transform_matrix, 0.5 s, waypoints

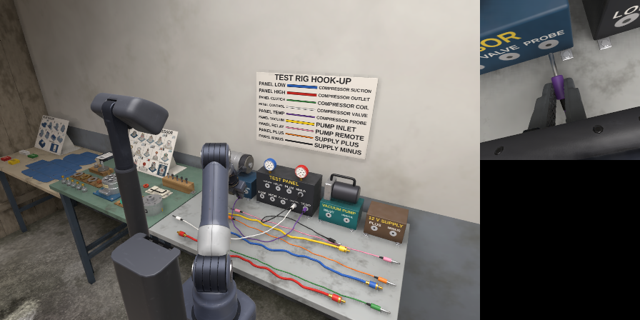R 618 245 868, 49 0 -87, 0 -100 0, 13. Base. Camera -466 -441 1643, 77 49 -41, 52 -85 -3
matrix: 0.869 0.001 0.495 0.618 0.001 -1.000 0.000 0.245 0.495 0.001 -0.869 0.868; gripper: 0.013
base: 0.000 0.000 0.000

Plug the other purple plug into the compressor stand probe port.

matrix: 0.878 0.000 0.478 0.628 0.001 -1.000 -0.001 0.246 0.478 0.001 -0.878 0.868; gripper: 0.000
